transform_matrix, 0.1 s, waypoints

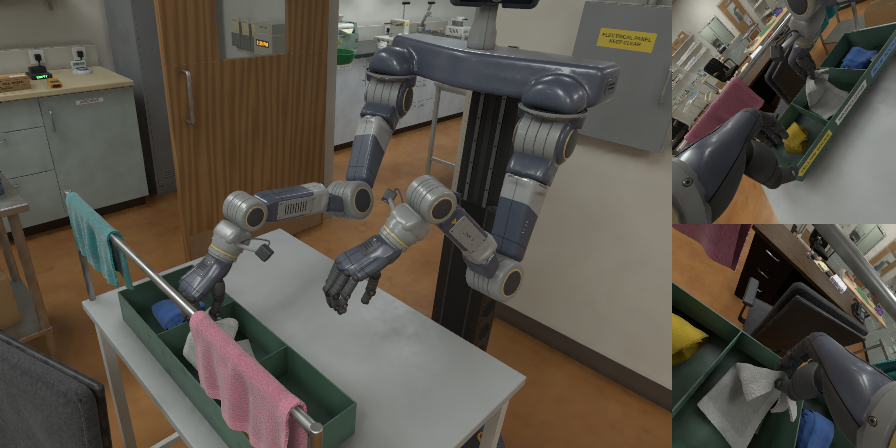R 698 -113 150, -1 0 -100, 100 0 -1, 3, tips 12 35 125, 23 53 126, 3 54 126, -13 48 122, -27 49 109. L 517 106 243, 8 -4 -100, -90 42 -9, 43, tips 15 -18 124, 21 -76 125, 4 -76 125, -13 -76 122, -27 -78 109. Base. Camera 1069 623 794, -62 -63 -46, -73 68 4
right matrix: -0.004 1.000 -0.005 0.698 1.000 0.004 -0.002 -0.113 -0.002 -0.005 -1.000 0.150; gripper: 0.003; thumb: 0.012 0.035 0.125; index: 0.023 0.053 0.126; middle: 0.003 0.054 0.126; ring: -0.013 0.048 0.122; little: -0.027 0.049 0.109
left matrix: -0.420 -0.904 0.080 0.517 -0.907 0.419 -0.037 0.106 0.000 -0.088 -0.996 0.243; gripper: 0.043; thumb: 0.015 -0.018 0.124; index: 0.021 -0.076 0.125; middle: 0.004 -0.076 0.125; ring: -0.013 -0.076 0.122; little: -0.027 -0.078 0.109
base: 0.000 0.000 0.000

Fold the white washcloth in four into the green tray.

right matrix: -0.003 1.000 -0.002 0.708 1.000 0.003 -0.001 -0.114 -0.001 -0.002 -1.000 0.132; gripper: 0.000; thumb: 0.017 0.061 0.115; index: 0.020 0.041 0.120; middle: 0.004 0.046 0.122; ring: -0.013 0.048 0.121; little: -0.028 0.050 0.109
left matrix: -0.412 -0.907 0.083 0.517 -0.911 0.411 -0.036 0.107 -0.001 -0.090 -0.996 0.243; ring: -0.013 -0.076 0.121; little: -0.028 -0.078 0.109
